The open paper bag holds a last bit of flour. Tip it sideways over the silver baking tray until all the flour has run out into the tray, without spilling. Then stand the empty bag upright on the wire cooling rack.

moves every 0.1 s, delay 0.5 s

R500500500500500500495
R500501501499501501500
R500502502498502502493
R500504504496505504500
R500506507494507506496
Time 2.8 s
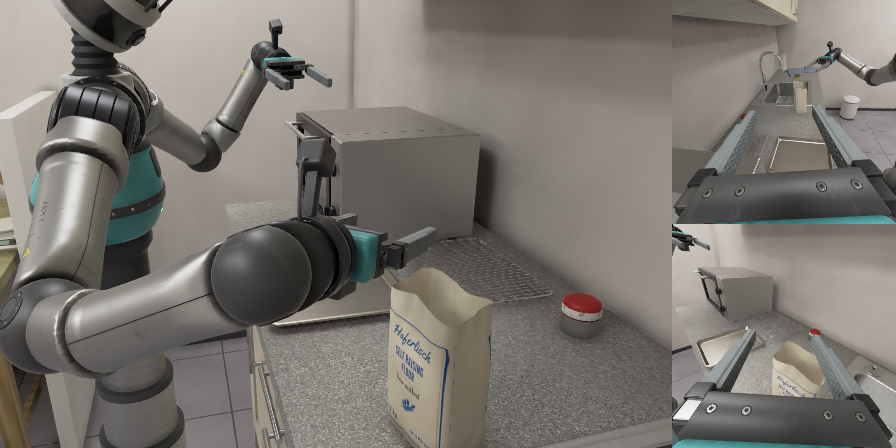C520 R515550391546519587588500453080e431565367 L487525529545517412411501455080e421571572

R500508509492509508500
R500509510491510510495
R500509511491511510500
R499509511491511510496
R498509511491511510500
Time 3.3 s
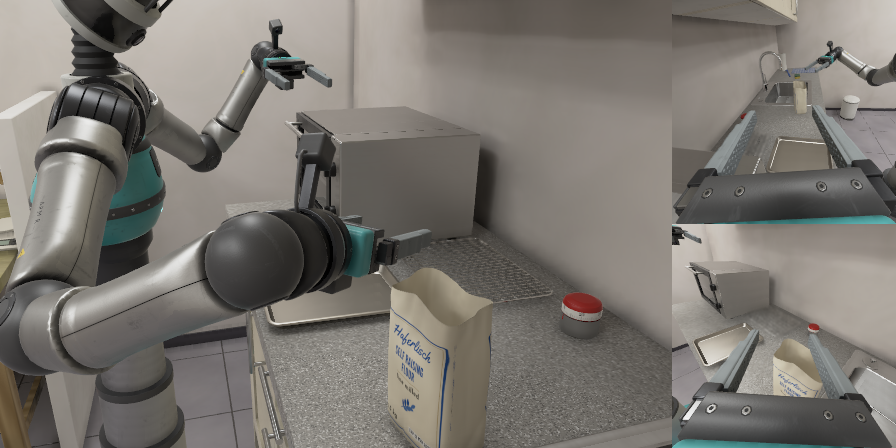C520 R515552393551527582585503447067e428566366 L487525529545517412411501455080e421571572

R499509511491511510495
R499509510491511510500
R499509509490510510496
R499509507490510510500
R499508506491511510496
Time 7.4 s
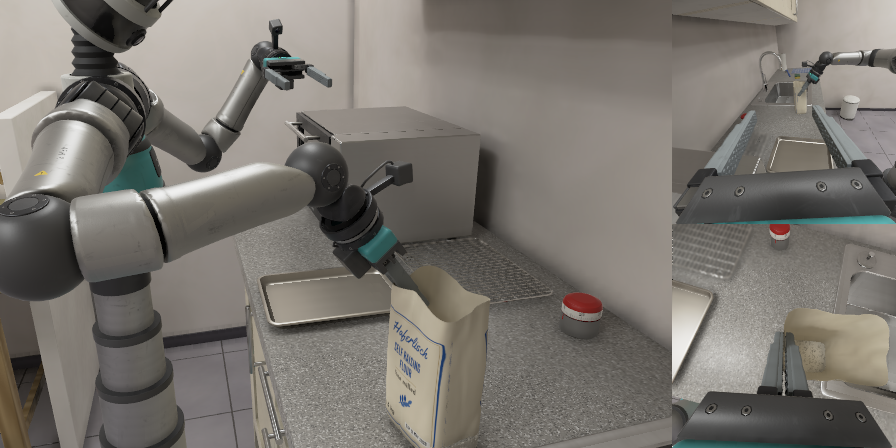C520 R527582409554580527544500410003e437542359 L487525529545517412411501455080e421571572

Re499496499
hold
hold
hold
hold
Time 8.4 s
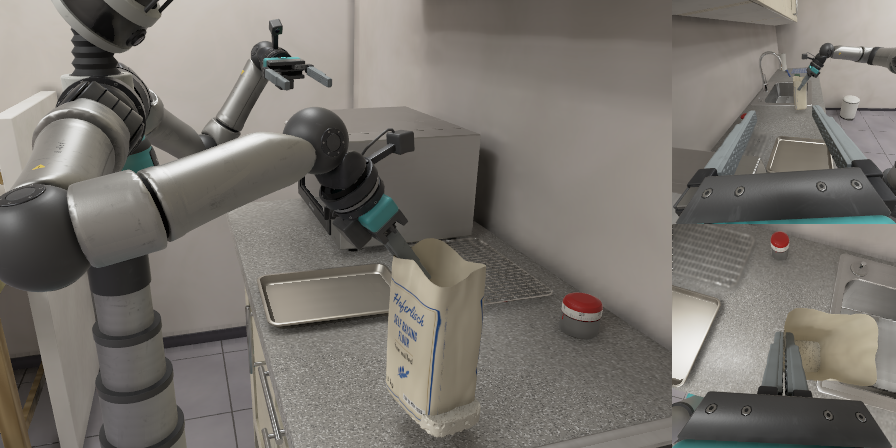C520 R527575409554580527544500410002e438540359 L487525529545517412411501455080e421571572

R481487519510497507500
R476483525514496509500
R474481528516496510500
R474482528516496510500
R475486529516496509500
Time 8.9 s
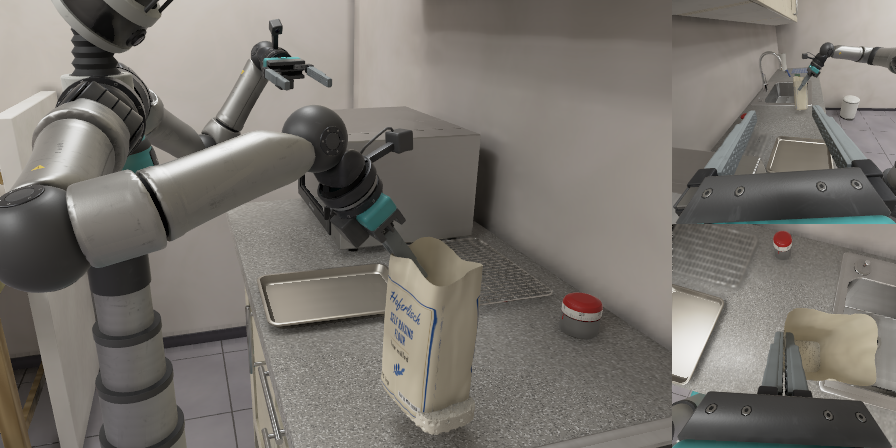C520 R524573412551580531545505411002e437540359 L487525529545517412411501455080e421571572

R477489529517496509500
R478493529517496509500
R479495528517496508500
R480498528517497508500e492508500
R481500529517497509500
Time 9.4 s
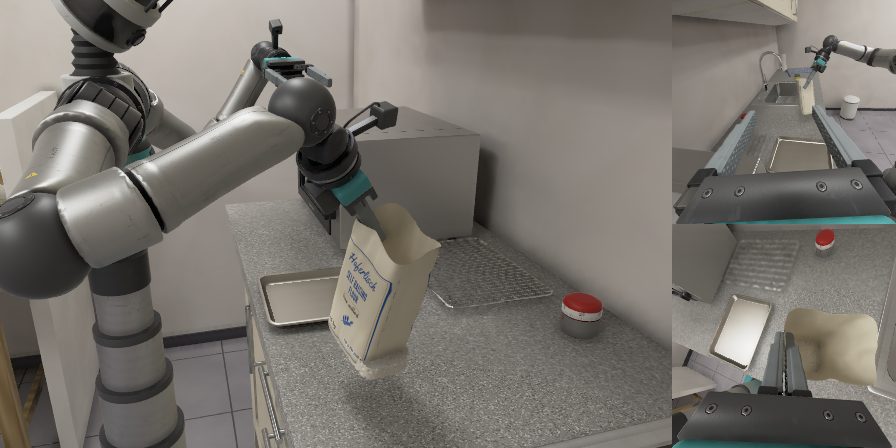C520 R511564426534575556547538421002e436542359 L487525529545517412411501455080e421571572

R482503529517497509500
R483504529517497508500
R484506528517498509500
R485508528517498510500
R485511529517497510500
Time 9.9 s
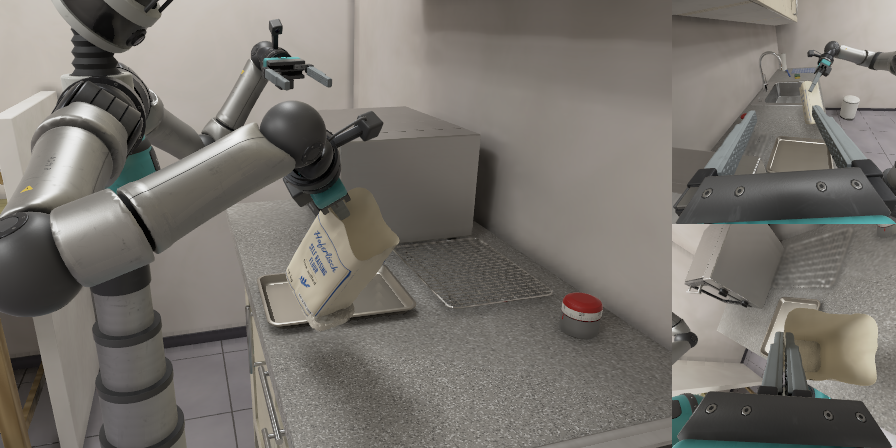C520 R499562442519557580543568441002e434546360 L487525529545517412411501455080e421571572

R486514529516497510500
R488517528515497510500
R489519527515497511500
R489519527515497512500
R489517528515497513500
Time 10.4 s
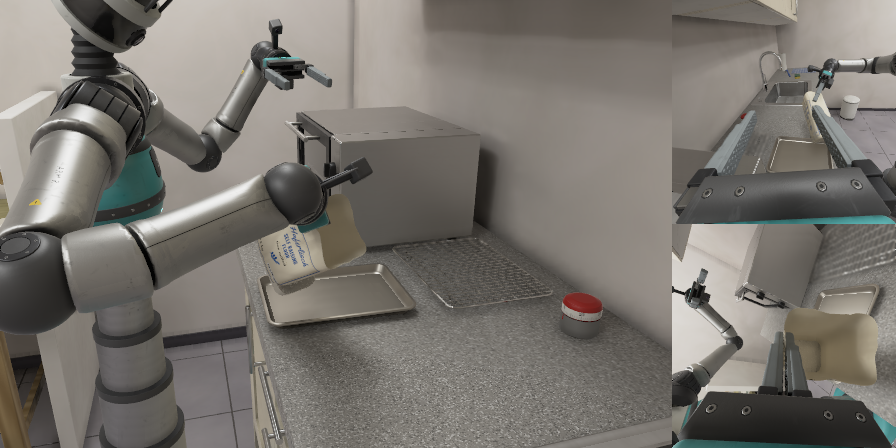C520 R491566458507531595531590469002e433552361 L487525529545517412411501455080e421571572

R490514529514496513500
R491511528513496513500
R492506522510496511500
R494502516507497509500
R497501508504498505500
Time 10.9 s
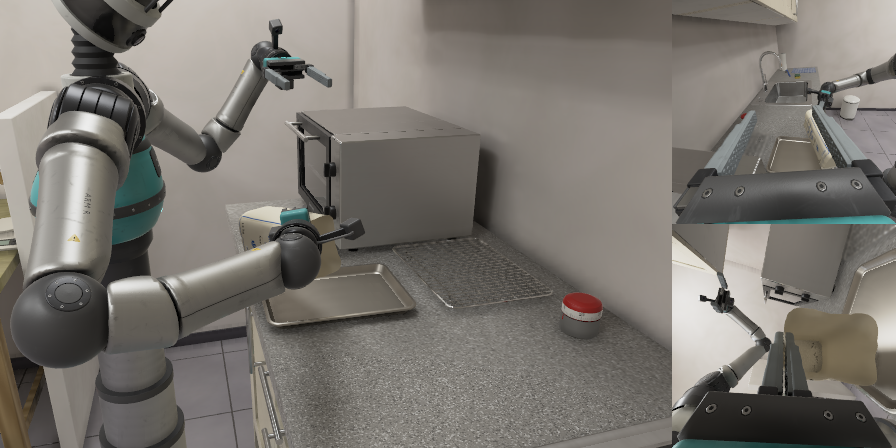C520 R484575474498503600512599498002e435568369 L487525529545517412411501455080e421571572

R499500503
hold
hold
R500500500501500501500
R498500501503500503500
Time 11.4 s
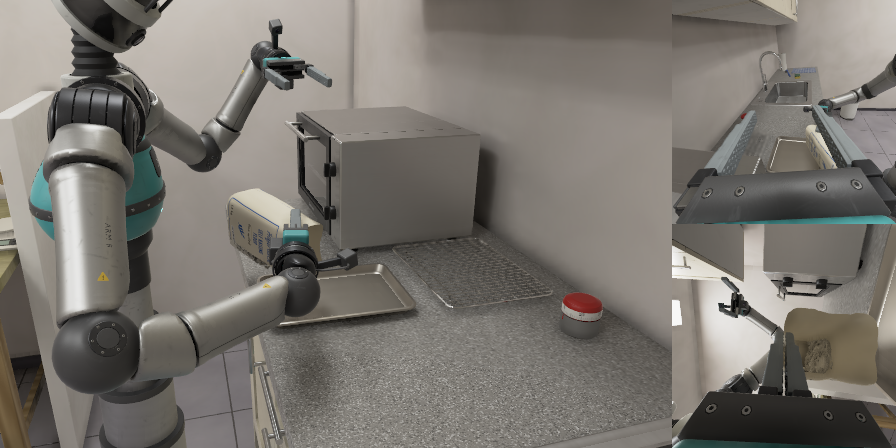C520 R481578484492485599494599514002e436581379 L487525529545517412411501455080e421571572

R497500503505499505500
R501500510506498508500
R508499517507497510500
R523499521508496511500
R538499520509496511500
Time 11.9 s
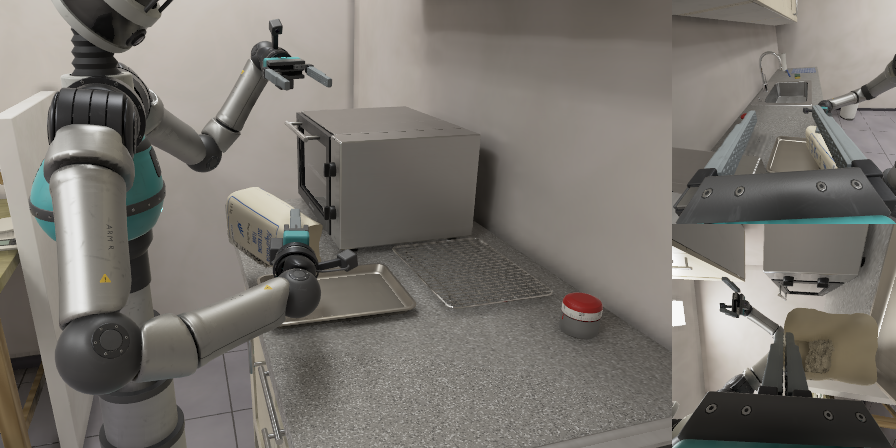C520 R480578485492484598493599516002e435582380 L487525529545517412411501455080e421571572

R548499516507497509500
R551499511504498506500
R549500505501499503500
R546501498499499501500
R538500487498500500500
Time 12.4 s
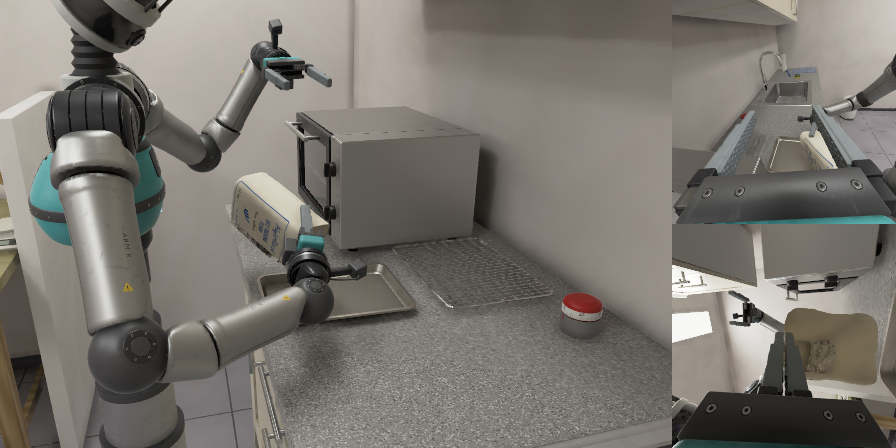C520 R489578493490469595475593528002e443589393 L487525529545517412411501455080e421571572

R526499477498500499500
R505499469499500500500
R484498466500499501500
R468498470502499503500
R461496477503499504500
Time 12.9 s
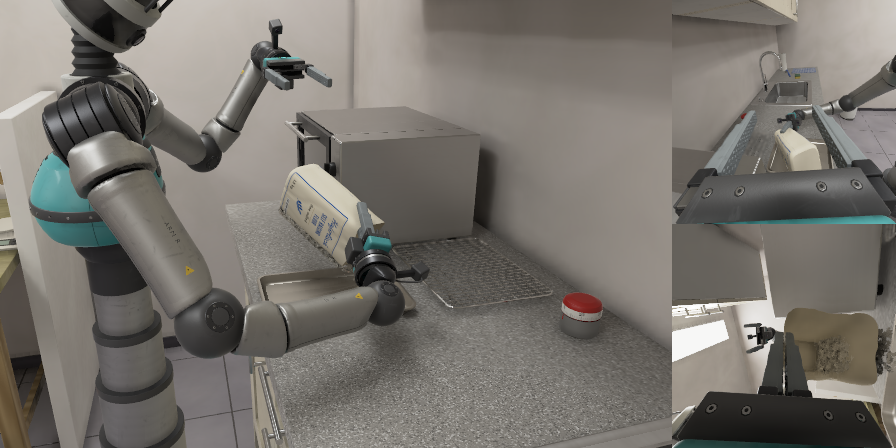C520 R515578493488468594470591528002e462586407 L487525529545517412411501455080e421571572

R457494485504499505500
R456492492505499505500
R459492502505498506500
R467492513505498506500
R485493525505498506500
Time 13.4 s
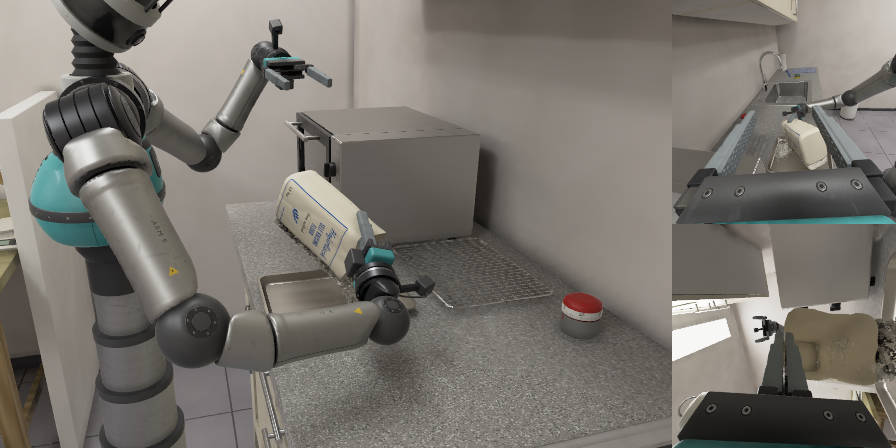C520 R503577478488465593466589529002e453585393 L487525529544517412411501455080e421571572

R503494533504498505500
R522496532
R535498527500499501500
R543500520
R546502513499499500500
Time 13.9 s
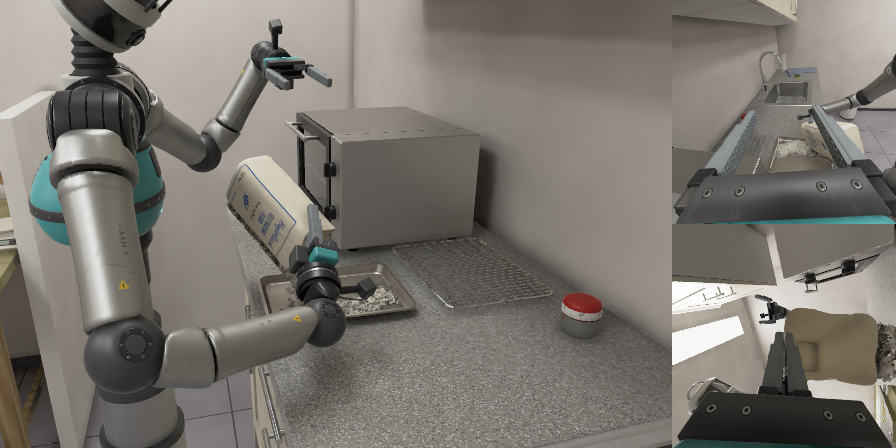C520 R487573484490456589456582535002e440587388 L486525529545517412411501455080e421571572

R545503503498499499500
R541502494498499499500
R529502481498499499500
R513501471498499499500
R493499466499500501500
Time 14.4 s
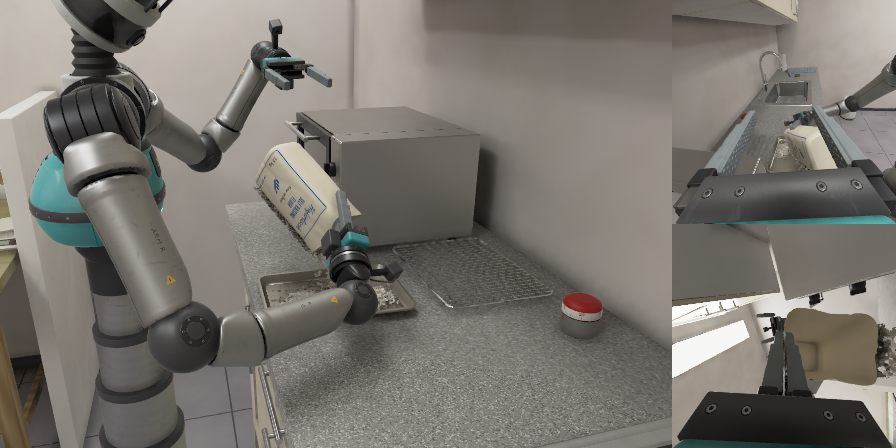C520 R508573495488456589454582534002e456589405 L487525529545517412411501455080e421571572

R476498468501499503500
R464496474502499504500
R459494481503499504500
R456493490504498505500
R457492498505498506500
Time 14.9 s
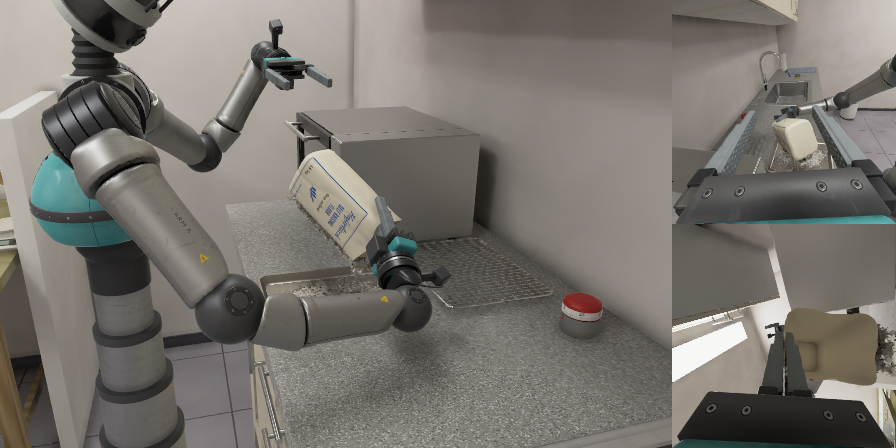C520 R515573483486459590454583531002e464584404 L487525529545517412411501455080e421571572

R464492510505498506500
R474493521505498506500
R495494529504498505500
R516496533502498504500
R532497530
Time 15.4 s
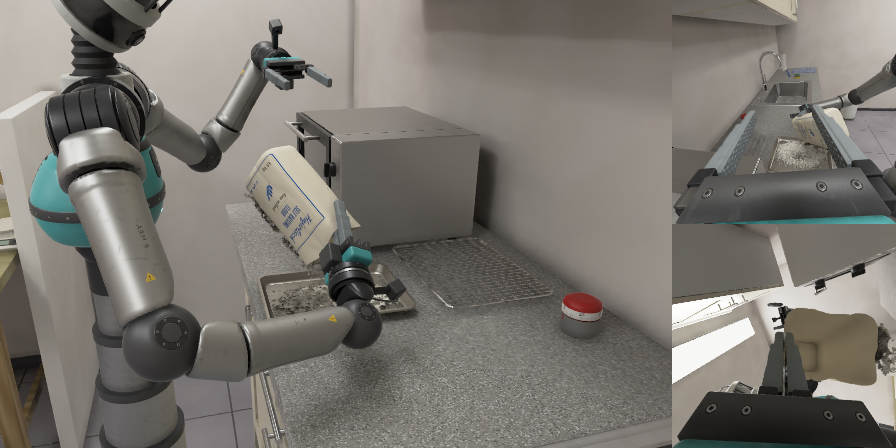C520 R493569476488452587445576535002e446585388 L487525529544517412411501455080e421571572

R540497523500498500500
R546496512500497502500
R548495502501495505500
R543493489503494508500
R535491479504493511500
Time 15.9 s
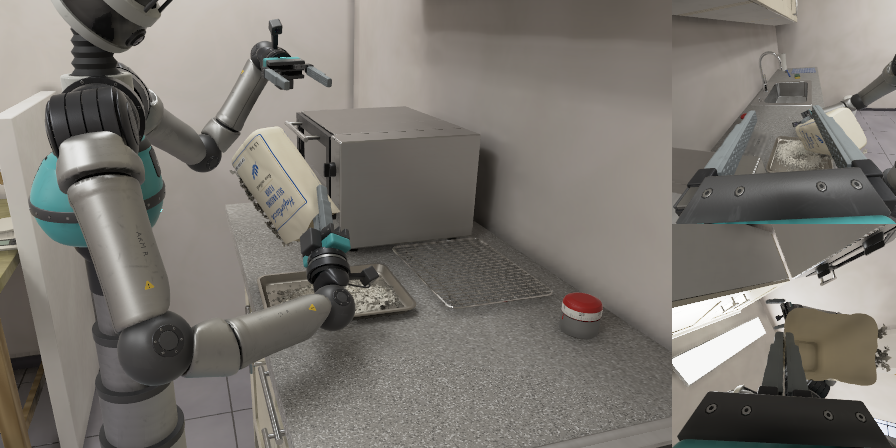C520 R495567490489447584439571537002e449590398 L487525529545517412411501455080e421571572

R519491475504492512500
R504491477505492512500
R496492484504494510500
R495493491503496507500
R497496497
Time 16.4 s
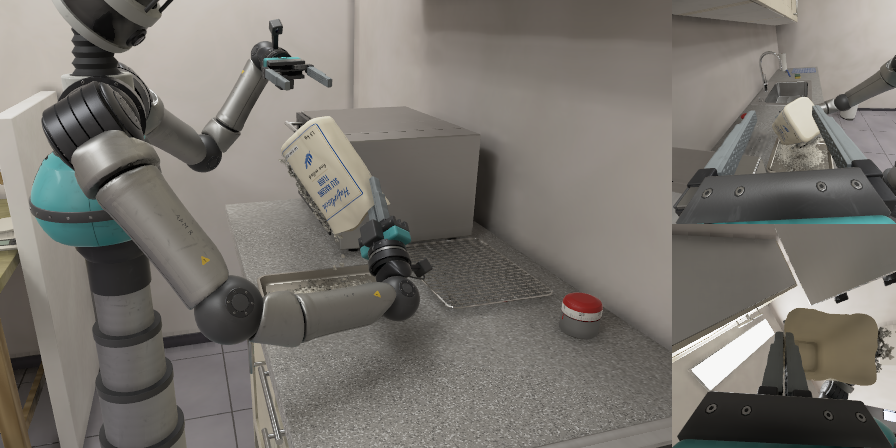C520 R519563488486442580427560531002e467584411 L487525529545517412411501455080e421571572

hold
R500500500500500500500
hold
hold
hold
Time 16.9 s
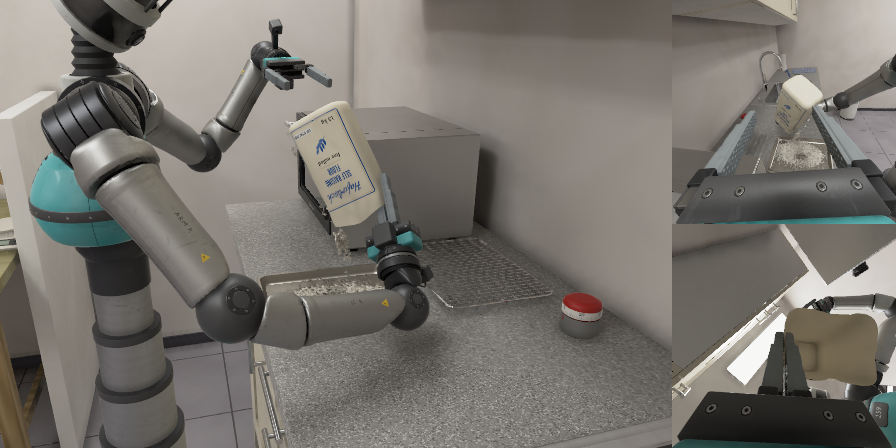C520 R518560482487436576417549527002e466584408 L487525529545517412411501455080e421571572

hold
hold
hold
hold
hold
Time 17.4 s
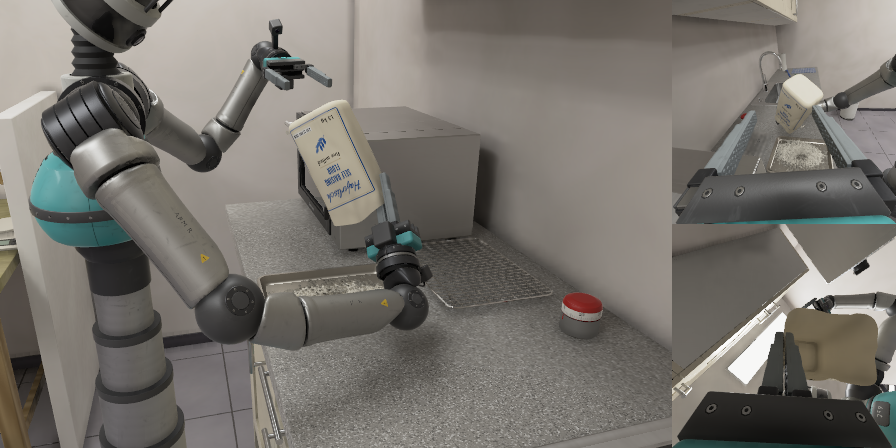C520 R518560482487436576417549527002e466584408 L487525529545517412411501455080e421571572

hold
R499499501498499497500
R497498503496498494500
R493495505494497490500
R489494508492496487500
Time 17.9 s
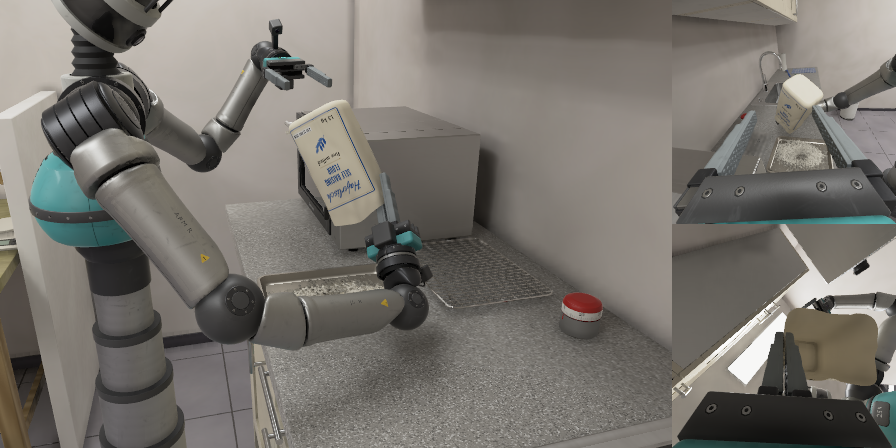C520 R518560482487436576417549527002e466584408 L487525529545517412411501455080e421571572

R486491510491496485500
R485491510491496484500
R484492510491496483500
R484493509491496483500
R484494509492497484500
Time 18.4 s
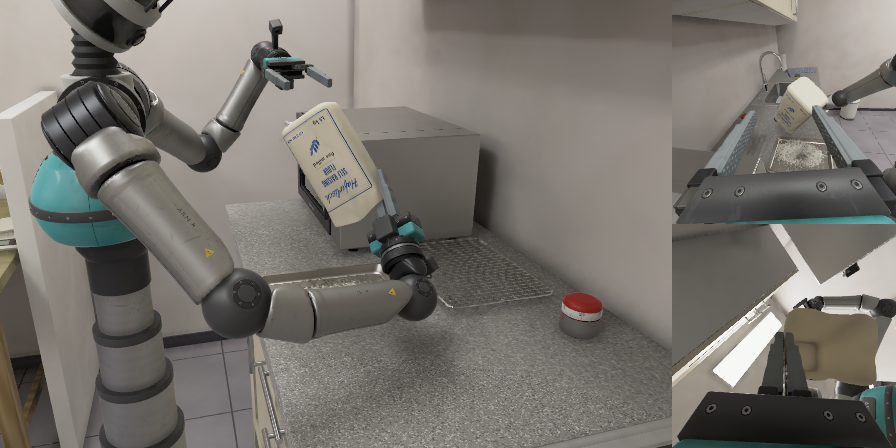C520 R515558484474447581426564518002e470580407 L487525529545517412411501455080e421571572

R485496509492497484500
R488498508492497483500
R492499507492497483500
R496500507492497483500
R501502508492498483500
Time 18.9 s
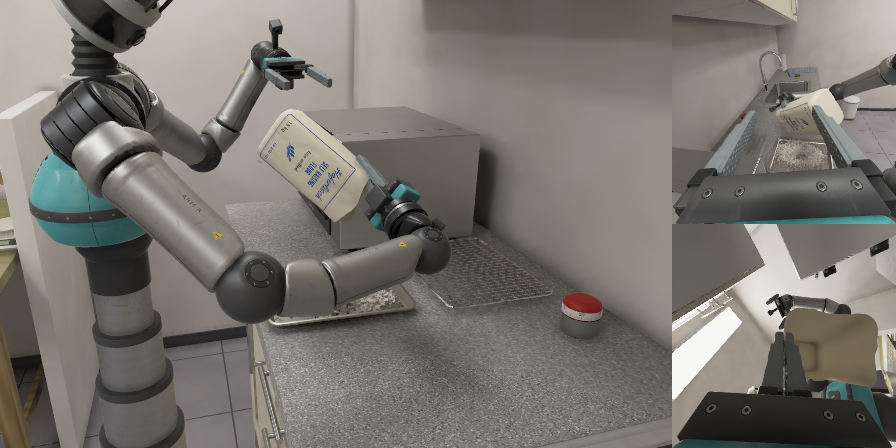C520 R507554489457470585446584503002e474573404 L487525529545517412411501455080e421571572

R506503509493498483500
R509504510493498483500
R512505510493499483500
R515505510493499482500
R519506511493499482500
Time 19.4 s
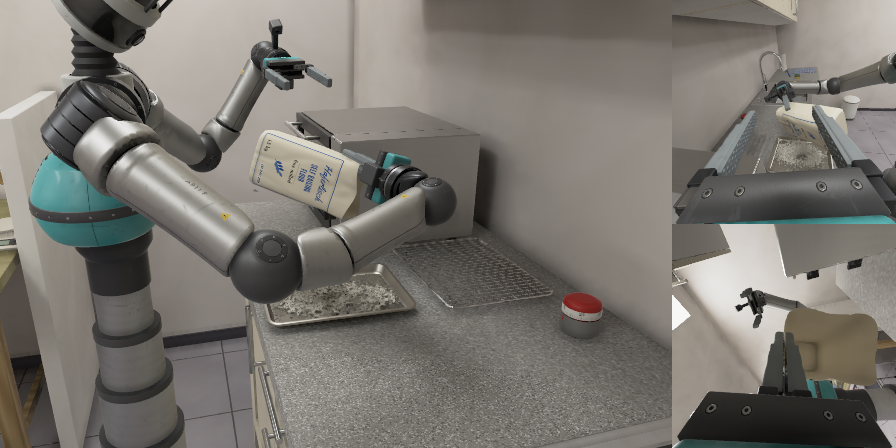C520 R503554493447498585476596487002e480565404 L487525529545517412411501455080e421571572

R521506512493499483500
R523507512493500483500
R524507512493500482500
R525507512494500482500
R526508513494500482500
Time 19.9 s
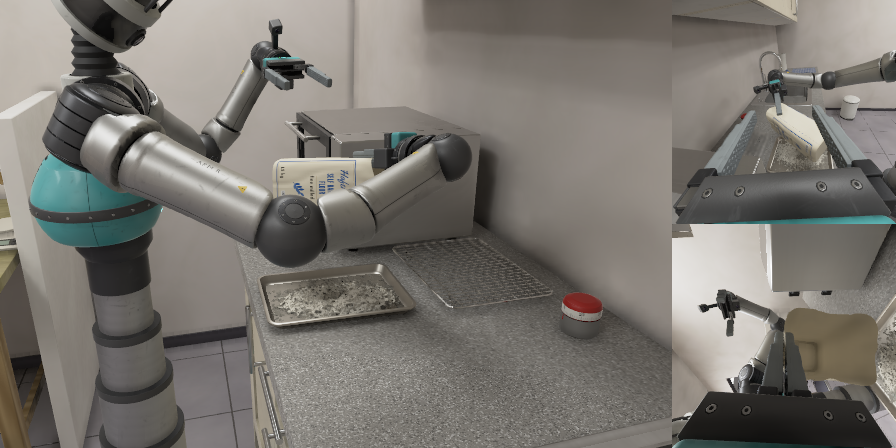C520 R511557498449527581509596474002e487555412 L487525529545517412411501455080e421571572

R527507513493500482500
R527506513493500482500
R527505512494501482500
R527504512494501482500
R526502511494501482500
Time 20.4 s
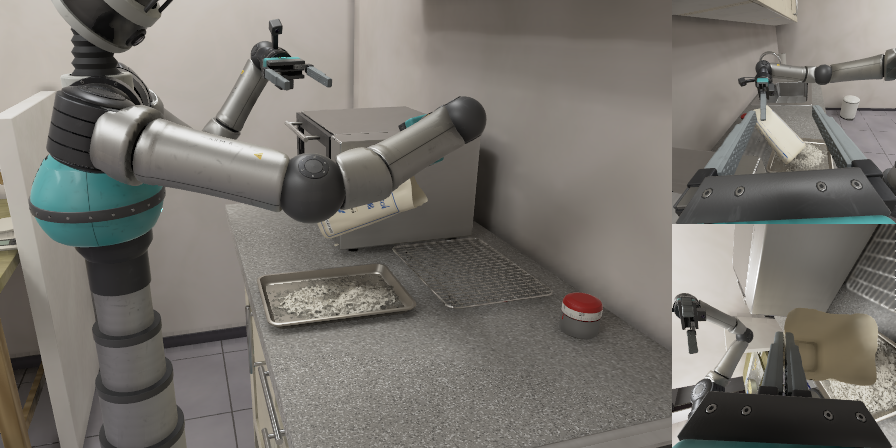C520 R524561505461552576540584464002e493545423 L487525529545517412411501455080e421571572

R525503511494500482500
R524505510494500482500
R522507510493501482500
R520509508493501482500
R518511507494501482500
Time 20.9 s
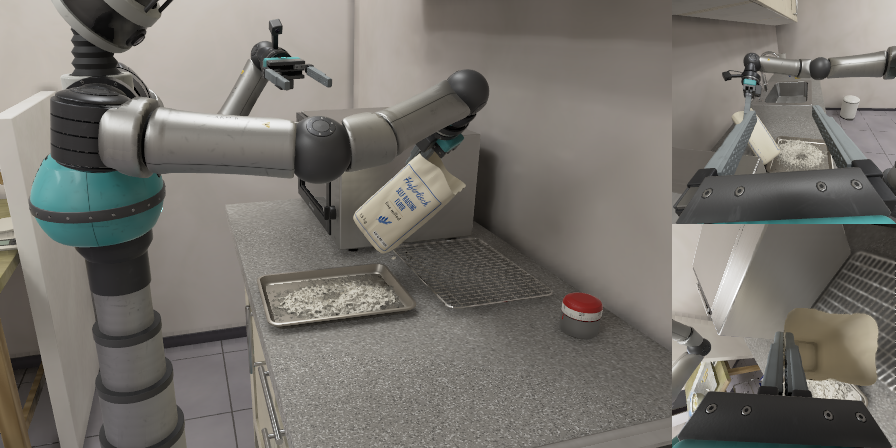C520 R539564512482570569565561455002e494536434 L487525529545517412411501455080e421571572

R516513506494501482500
R514515504493500482500
R510514502493500482500
R508514501494500484500
R504517500496500490500
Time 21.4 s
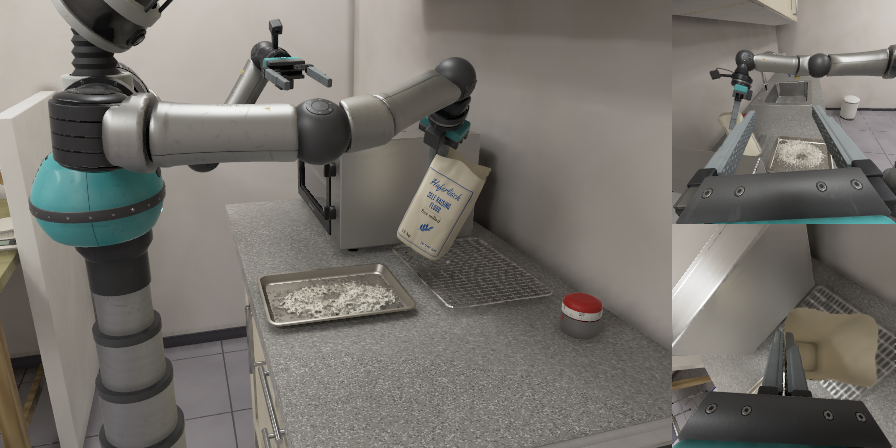C520 R551568517511580559581527449002e494533439 L487525529545517412411501455080e421571572

R501519500
R500516500
R501509500
hold
hold
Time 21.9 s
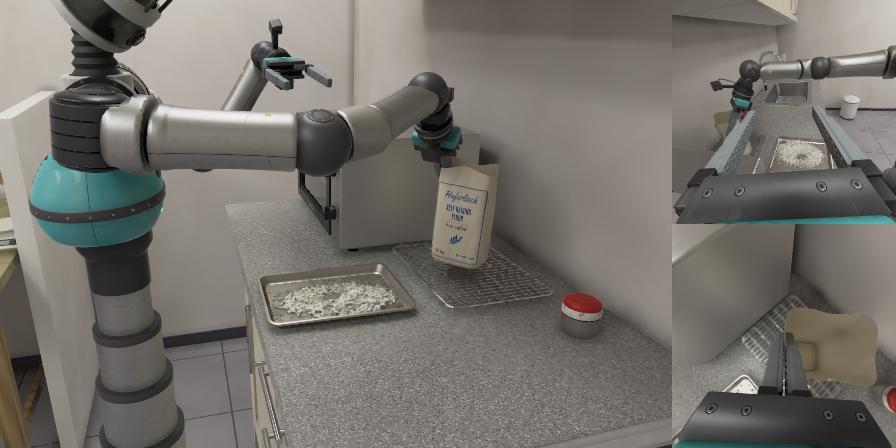C520 R555576518531580551585500448002e494537435 L487525529545517412411501455080e421571572

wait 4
R499496500
R499488500
R498474499
R494467497
R481476489500496500500
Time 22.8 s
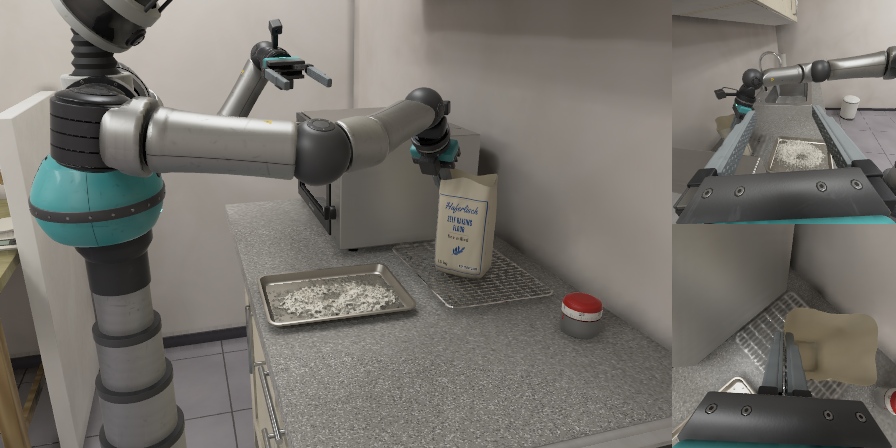C520 R555580518532580551585500448002e494539435 L486525529545517412411501455080e421571572

R467489482500491500500
R461497478500490500500
R459500478500490500500
R459501478500489500500
R459501478500489501500
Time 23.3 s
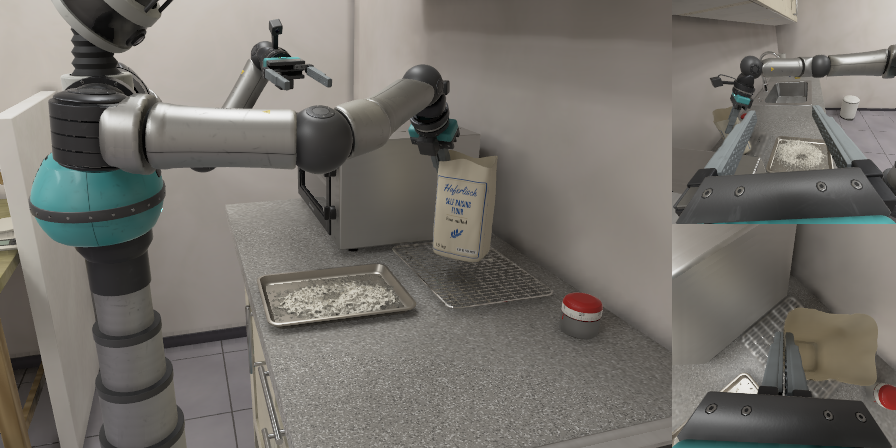C520 R551569516531580552586500449002e494534431 L487525529545517412411501455080e421571572

R459500478500490501500
R459500478500490501500
R459501478500490500500
R459501478500490500500
R459500478500489501500
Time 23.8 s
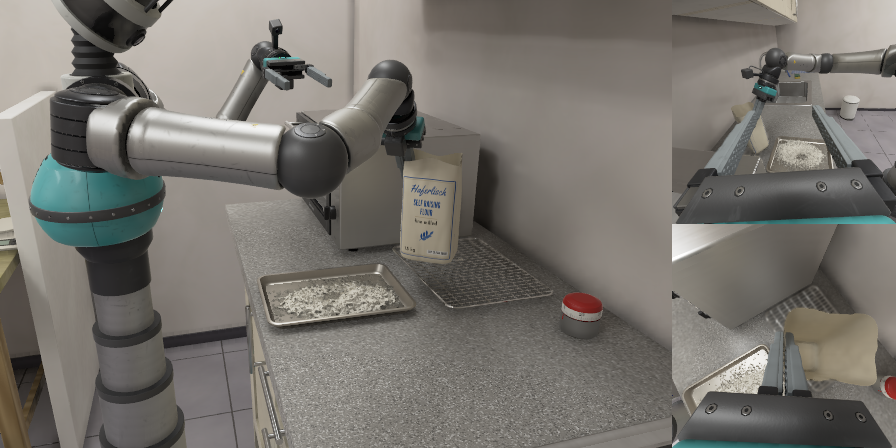C520 R530568504521580557594499466002e491537410 L487525529544517412411501455080e421571572

R459501478499489501500
R460504478499490500500
R464509480500491500500
R477522487500494501500
R492533495
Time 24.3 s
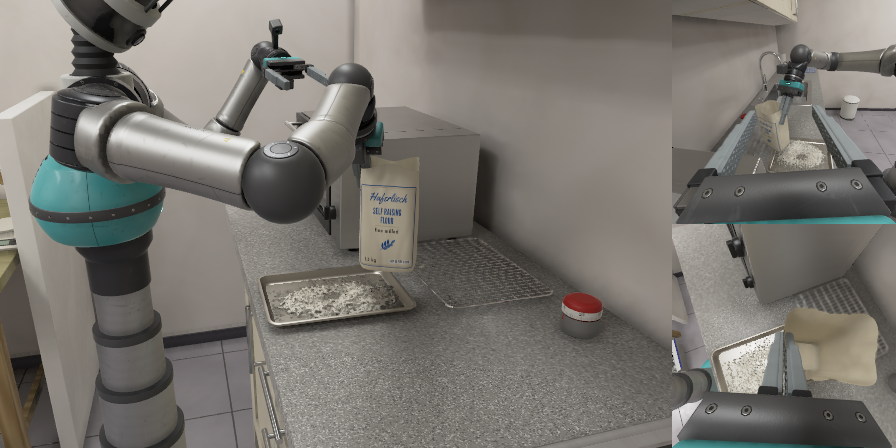C520 R506568490509580560599500486002e484538393 L487525529544517412411501455080e421571572

R499530500
R501519500
R500509500
hold
hold
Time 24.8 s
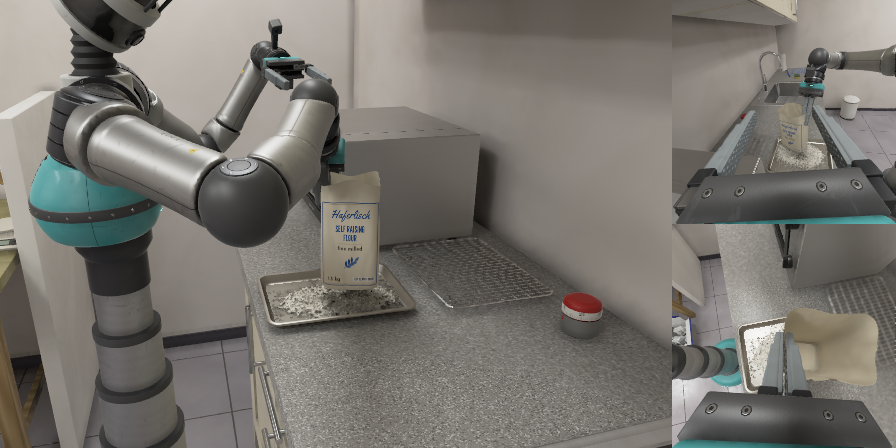C520 R493577483502580560600500497002e476541383 L487525529545517412411501455080e421571572

hold
hold
R500496499
R501488499
R501475500
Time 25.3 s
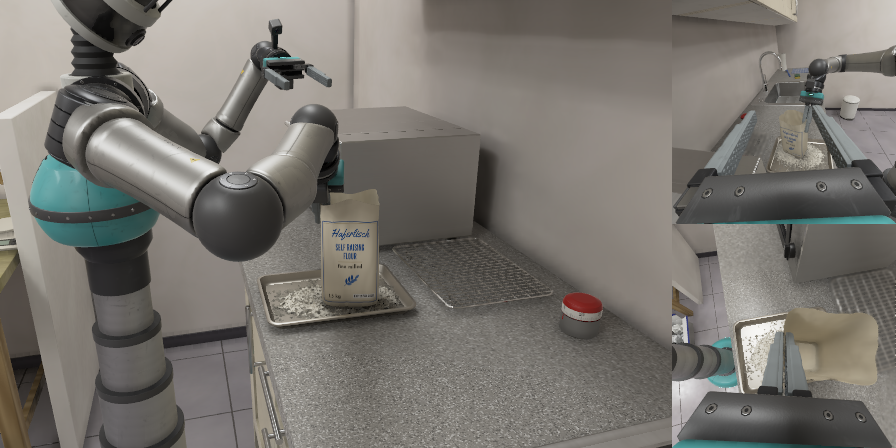C520 R493581484502580560600499497002e475543382 L487525529545517412411501455080e421571572

R504466503500500501500
R517473510500503501500
R531485518500507501500
R539494522500510500500
R541498522500510500500
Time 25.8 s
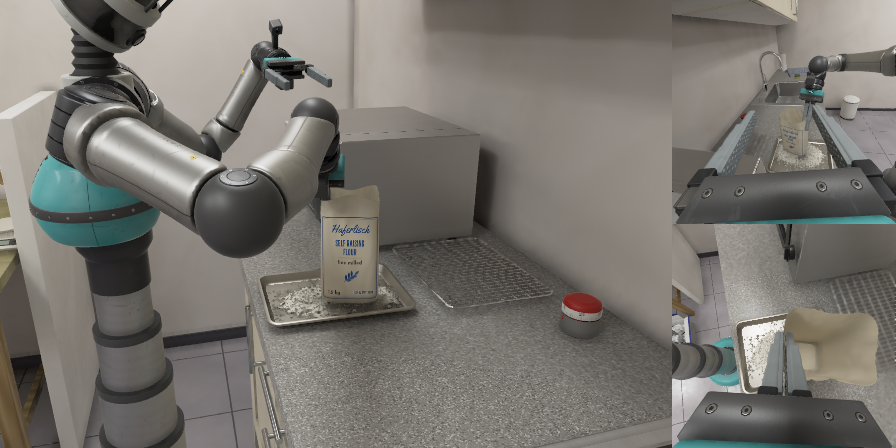C520 R493576483502580560600500497002e476541383 L487525529545517412411501455080e421571572

R540500522500510500500
R541500522500510499500
R541500523501510499500
R540500522501510499500
R540500522500510499500
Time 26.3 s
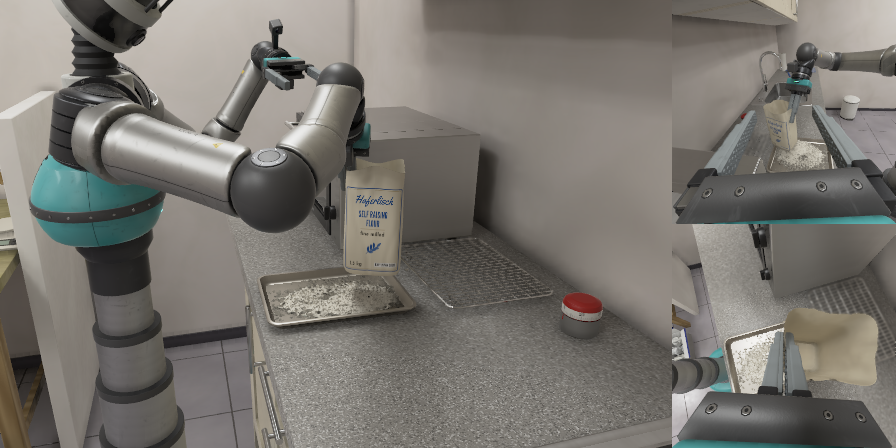C520 R509568492508580559599501484002e485539395 L487525529545517412411501455080e421571572

R541499522500511499500
R541500522500511500500
R540500522500510499500
R540502522500510499500
R538505520500510499500
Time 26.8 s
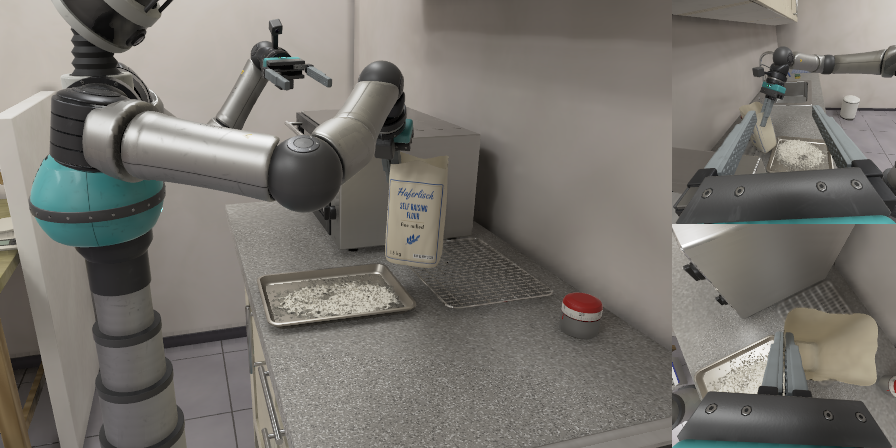C520 R533568506520580556594501465002e492539412 L487525529545517412411501455080e421571572

R526518513500507499500
R512530506
R504529501
R501519500
R500509500
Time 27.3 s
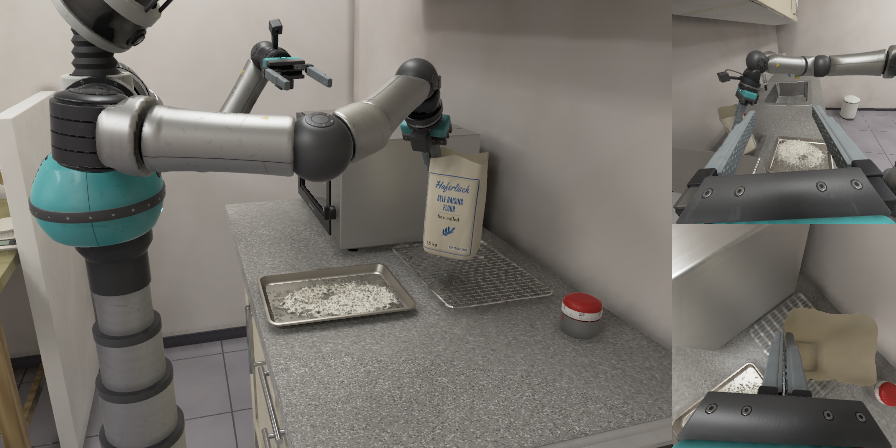C520 R554570517530581551586501449002e494535433 L487525529545517412411501455080e421571572

hold
hold
hold
hold
hold
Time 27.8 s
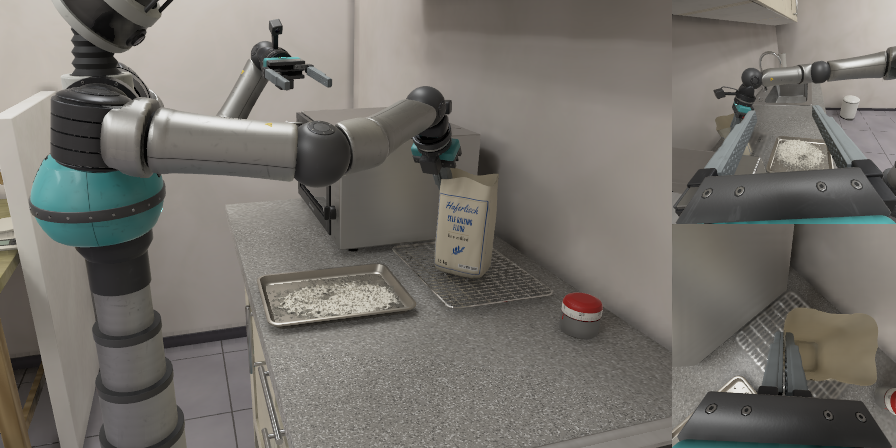C520 R555580518531580551585500448002e494540436 L486525529545517412411501455080e421571572

R500502500500500501533
hold
hold
R500500500
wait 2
R499499500
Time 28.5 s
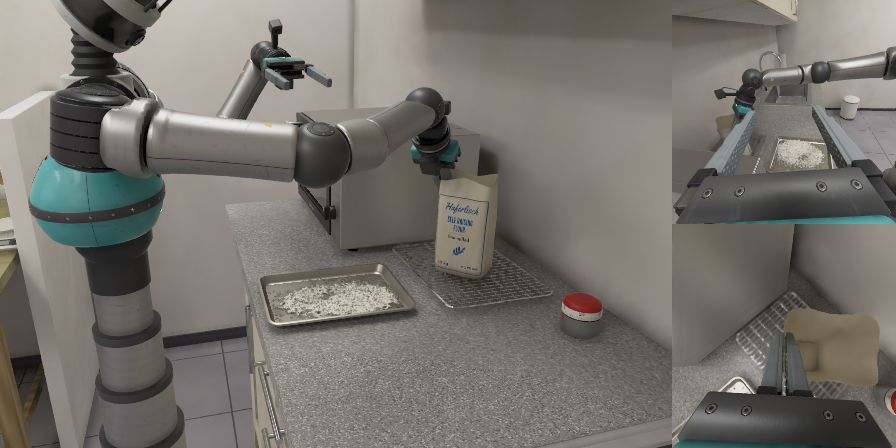C520 R555581518531580551585500448012e494540436 L487525529545517412411501455080e421571572

R498495497
R496488492
R492478486
R488470481
R486465478
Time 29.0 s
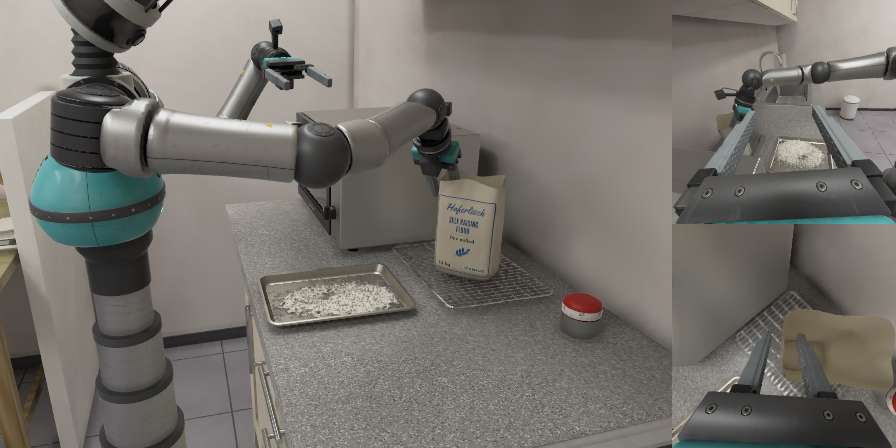C520 R555580518531580551585501448035e493540436 L487525529545517412411501455080e421571572

R485463476
R485464477
R487467479
R490476485
R494486490
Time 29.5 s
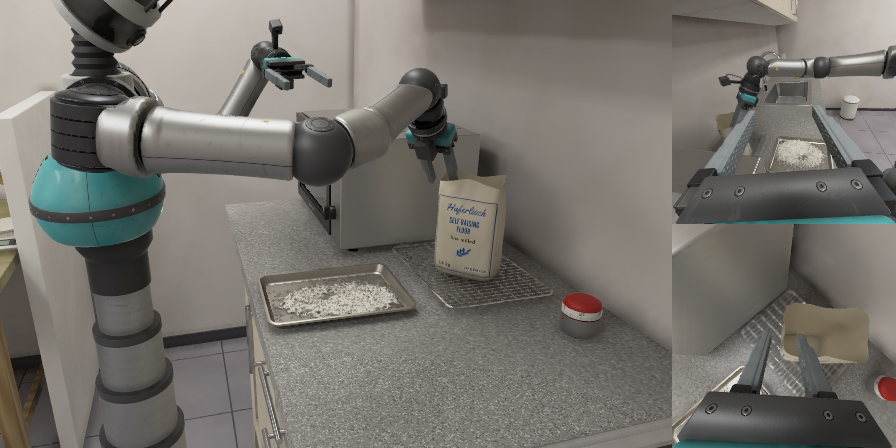C520 R551568510531580551585500448035e494536425 L487525529545517412411501455080e421571572

R497493496
hold
hold
hold
hold
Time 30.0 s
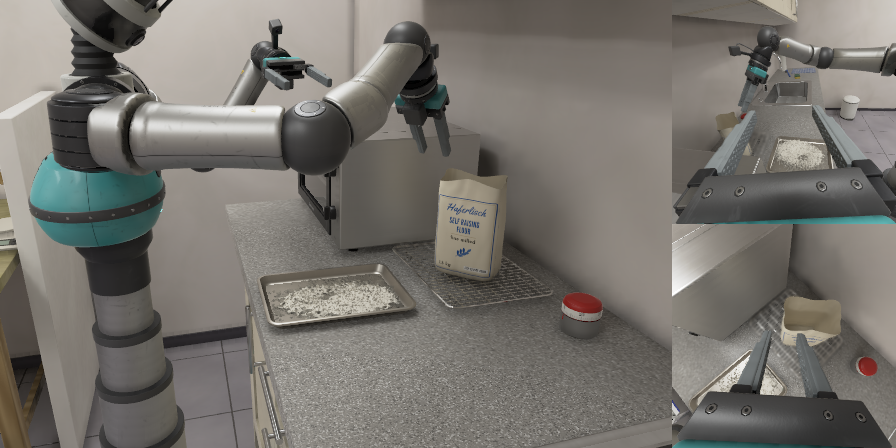C520 R545553500531580551585500447035e493530416 L487525529545517412411501455080e421571572

hold
hold
hold
hold
hold
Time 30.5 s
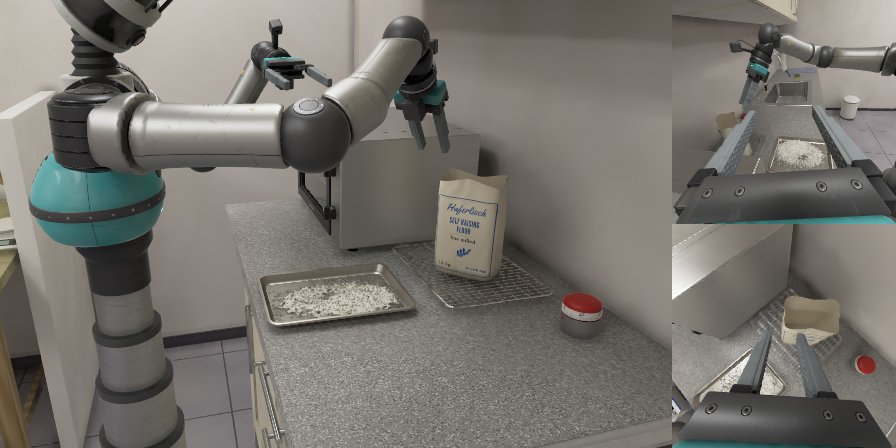C520 R544552500531580551585500448035e493529416 L487525529545517412411501455080e421571572

hold
hold
hold
hold
hold
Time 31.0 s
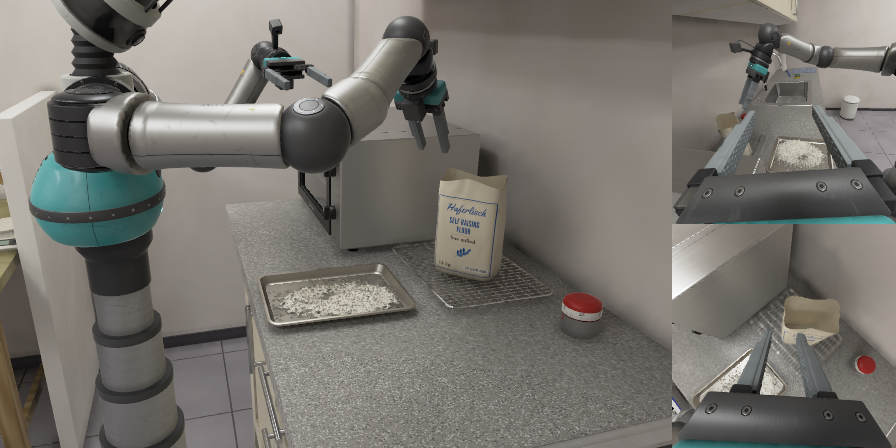C520 R544552500531580551585501448035e493529416 L487525529545517412411501455080e421571572

done
